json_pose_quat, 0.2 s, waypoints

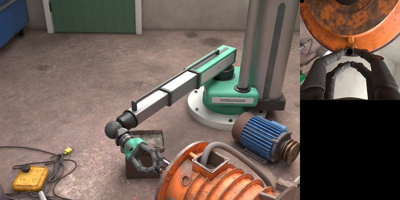R 397 905 297, -72 67 -19, -55 -40 73, 16, tips 18 -18 146, 18 14 145, -18 6 143, -18 -4 143. Camera 349 1907 1184, 6 -86 -51, -100 -6 -1
{"arm": {"position": [0.397, 0.905, 0.297], "rotation": [0.031, 0.541, -0.549, -0.637], "gripper": 0.016, "thumb": [0.018, -0.018, 0.146], "index": [0.018, 0.014, 0.145], "middle": [-0.018, 0.006, 0.143], "ring": [-0.018, -0.004, 0.143]}}

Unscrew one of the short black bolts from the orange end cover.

{"arm": {"position": [0.391, 0.902, 0.298], "rotation": [-0.114, 0.643, -0.415, -0.634], "gripper": 0.001, "thumb": [0.018, 0.004, 0.136], "index": [0.018, -0.015, 0.131], "middle": [-0.018, -0.016, 0.130], "ring": [-0.018, 0.018, 0.130]}}
